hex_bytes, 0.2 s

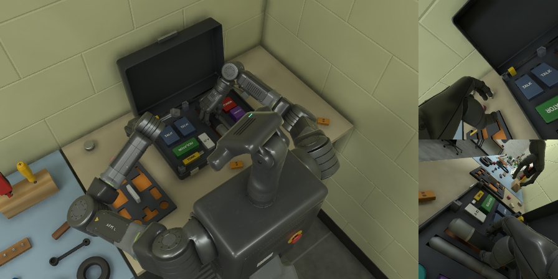R 12 1216 940, 0 100 0, -81 0 -58, 27, tips 15 25 124, 24 67 126, 6 67 125, -10 42 56, -22 42 51. L -226 1115 777, 0 100 0, 59 0 -81, 34, tips 15 -22 124, 24 -71 125, 6 -71 125, -10 -40 66, -21 -39 59. Base. Camera 1268, 0 82 57, 100 0 0

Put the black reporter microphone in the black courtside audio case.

80A7F783A7FB8037E4DE6800800800800800800800800800800800800800800800800800800800800800A3F800800800800800800800800800800800800800800800800800800
